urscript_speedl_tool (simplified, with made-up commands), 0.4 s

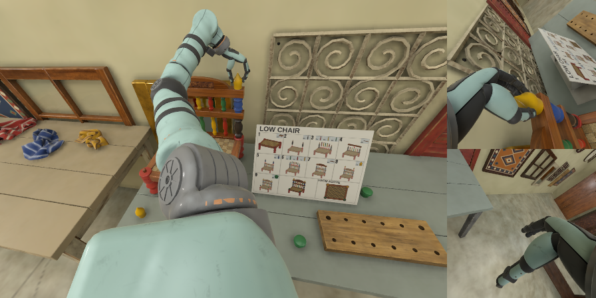R 533 313 -215, -1 100 0, 99 1 15, 81, tips 13 -10 103, 18 89 104, 3 90 105. L 36 290 686, 1 100 -1, -99 1 -13, 27, tips 12 -18 104, 20 -56 105, 4 -58 105. Base. Head 81 43. Camera 711, -5 69 72, 100 7 0

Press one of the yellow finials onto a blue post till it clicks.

right: speedl(in_tool([0.004, 0.002, 0.000, 0.00, 0.00, 0.00]), a=5)
right: rq_move(0)
right: set_thumb([0.000, 0.000, 0.000])
right: set_index([0.000, 0.000, 0.000])
right: set_middle([0.000, 0.000, 0.000])
left: speedl(in_tool([0.002, 0.000, -0.026, 0.00, 0.00, 0.00]), a=5)
left: rq_move(217)
left: set_thumb([0.000, 0.000, 0.000])
left: set_index([0.000, 0.000, 0.000])
left: set_middle([0.000, 0.000, 0.000])
set_base([0.000, 0.000, 0.000])
set_head([0.00, 0.00])
